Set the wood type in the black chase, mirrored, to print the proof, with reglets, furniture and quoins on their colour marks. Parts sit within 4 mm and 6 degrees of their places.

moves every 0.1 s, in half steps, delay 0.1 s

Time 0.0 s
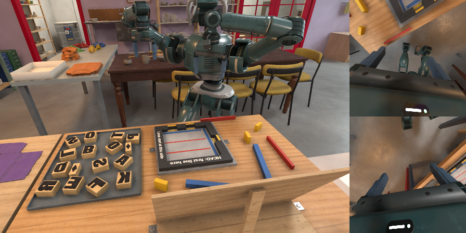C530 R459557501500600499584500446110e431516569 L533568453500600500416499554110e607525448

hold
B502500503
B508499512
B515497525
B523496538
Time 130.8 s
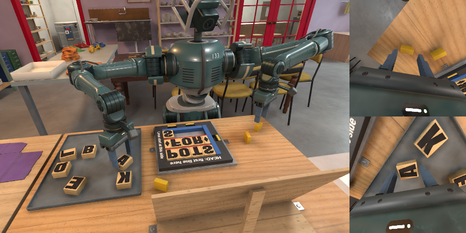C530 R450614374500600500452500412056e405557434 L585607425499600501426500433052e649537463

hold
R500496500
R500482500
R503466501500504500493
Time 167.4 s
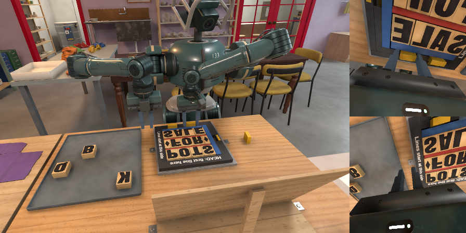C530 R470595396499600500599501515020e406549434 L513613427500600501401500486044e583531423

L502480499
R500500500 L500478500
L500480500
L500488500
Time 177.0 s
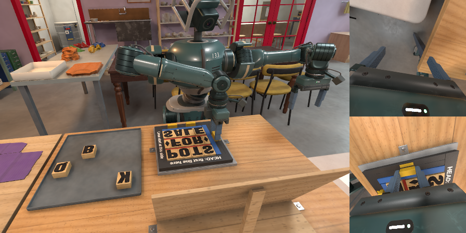C530 R535611402501600498515498401039e461539405 L628595427500600500401500486110e659556493

hold
R497510499503500501510
R497502499503500501505
R500498500500500500500
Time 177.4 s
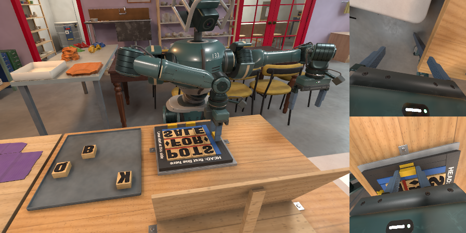C530 R534612402500600499515499401045e461539405 L628595427500600500401500486110e659556493

hold
R500488500
R499482498
R499480498
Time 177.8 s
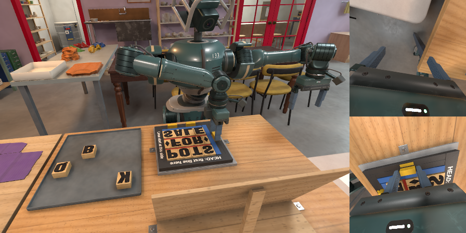C530 R534611402500600499515499401044e461539406 L628595427500600500401500486110e659556493

R500482500
hold
R502496499
R500500500500500500476
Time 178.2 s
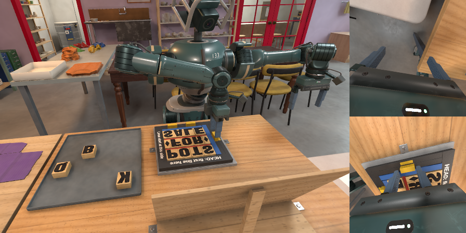C530 R534607402500600499515499401044e461537406 L628595427500600500401500486110e659556493

hold
hold
hold
hold
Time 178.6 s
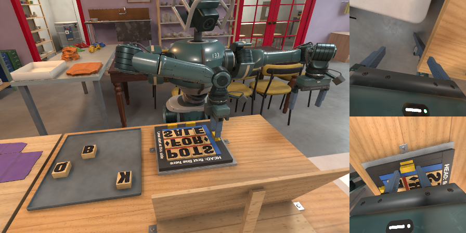C530 R534607402500600499515499401044e461537406 L628595427500600500401500486110e659556493

hold
hold
hold
hold
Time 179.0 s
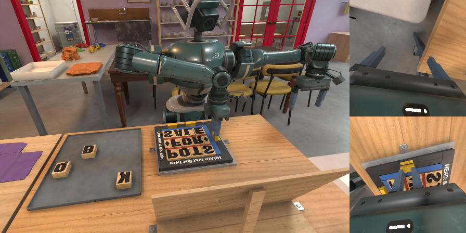C530 R534607402500600499515499401020e461537406 L628595427500600500401500486110e659556493

R500508500
R500516500
R500520500
R501520502
R501526502
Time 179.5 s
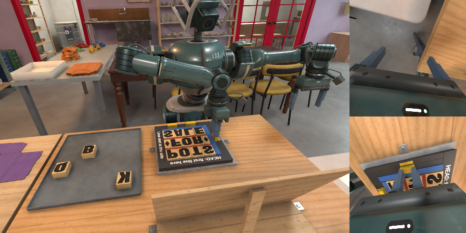C530 R534609402500600499515499401020e461538406 L628595427500600500401500486110e659556493

R501530502
R501532502
hold
hold
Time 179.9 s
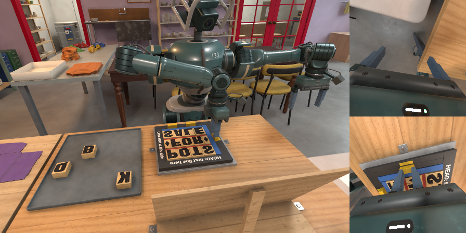C530 R534609401500600499515499401020e461538406 L628595427500600499401500486110e659556493

R503516501
R500498500
R486466500e482480509
R467436501500500500540e462464518
R435442500500500500540e432470524
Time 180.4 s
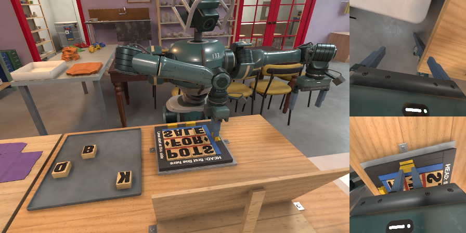C530 R534608401500600499515499401020e459537406 L628595427500600500401500486110e659557493

R411466499500500500540
R399484500500500500540
R397492501500500500540
R397496501501500502540
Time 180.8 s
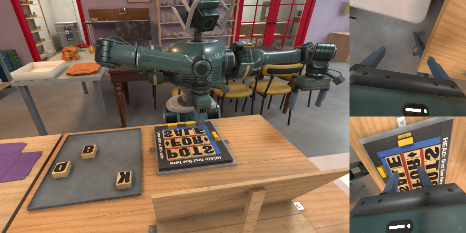C530 R516597402500600499515499401052e442533412 L628595427500600500401500486110e659556493

R397498501501500502540
R397498501500500500540e413518558
R397498501e416520565
R397498501
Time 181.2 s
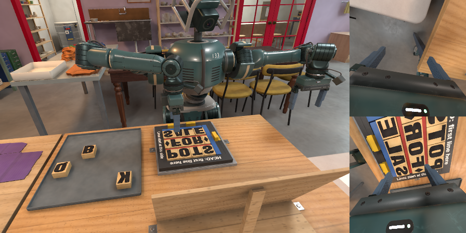C530 R493597402500600499515499401088e421537423 L628595427500600500401500486110e659556493

R399498500
R398496498
R398496498
R398498498
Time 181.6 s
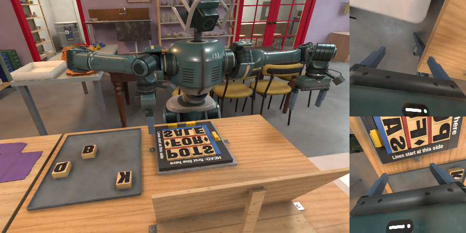C530 R473596402501600499515499401110e404545439 L628595427500600500401500486110e659557493

R398498498
R406496500
R418498499
R441498498
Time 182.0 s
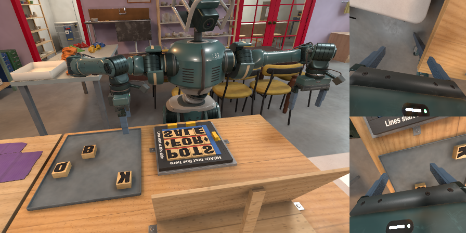C530 R451595402501600500515500401110e395555454 L628595427500600500401500486110e659557493

R464500500
R486500500
hold
hold
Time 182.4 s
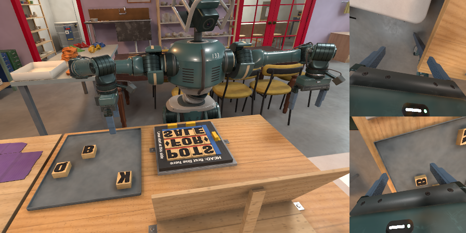C530 R439595402500600500515500401110e393558459 L628595427500600500401500486110e659557493

R500500500
hold
hold
hold
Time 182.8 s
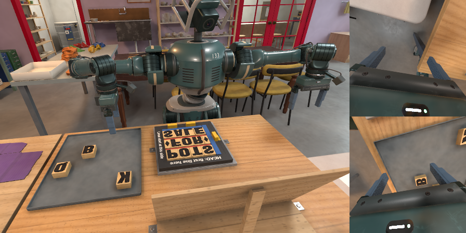C530 R439595402500600500515500401110e393558459 L628595427500600500401500486110e659556493

hold
hold
hold
hold
